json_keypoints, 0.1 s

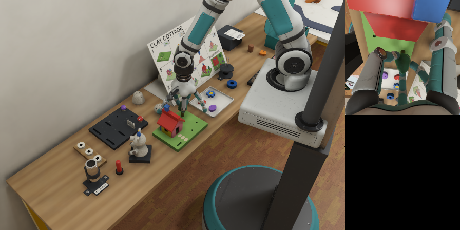R 424 112 76, -1 0 -100, 50 -87 -1, 32, tips 0 -23 146, 100 -33 140, 16 20 146, -14 20 146, -89 -29 145. Base. Camera -31 1097 1083, 33 -64 -70, -89 -46 0
{"arm": {"points": [425.1, 111.5, 196.4, 411.4, 134.6, 76.5, 437.5, 89.2, 76.2], "thumb": [0.0, -23.3, 146.0], "index": [99.6, -32.7, 140.1], "middle": [15.5, 20.1, 146.1], "ring": [-13.6, 19.8, 146.2], "little": [-88.6, -28.6, 145.0]}, "base": [0.0, 0.0, 0.000]}

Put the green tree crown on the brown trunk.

{"arm": {"points": [425.5, 111.1, 192.5, 415.4, 127.8, 72.6, 434.3, 95.1, 72.4], "thumb": [0.0, -14.5, 141.9], "index": [100.1, -32.9, 139.8], "middle": [9.9, 13.9, 142.8], "ring": [-8.4, 12.3, 142.2], "little": [-89.1, -28.6, 145.0]}}
